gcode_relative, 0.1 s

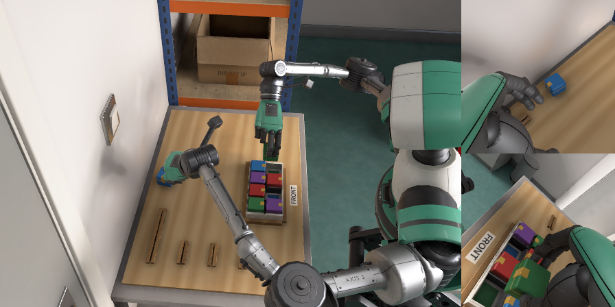R 438 -162 136, 2 9 -100, -19 98 8, 39, tips 15 18 124, 24 73 126, 6 73 125, -10 42 57, -22 41 51. L 617 35 182, -18 -39 -90, -96 25 8, 60, tips 15 -9 124, 24 -84 126, 6 -84 126, -10 -40 66, -21 -39 59. Base. Camera 345 778 1016, 16 -70 -70, -97 -23 1

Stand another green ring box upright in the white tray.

T1 G91 G1 X-1.4 Y-1.6 Z-10.2 A-0.6 B-0.1 C-0.4 S25.0
T2 G91 G1 X0.6 Y-0.2 Z0.6 A0.7 B-0.1 C0.0 S60.1
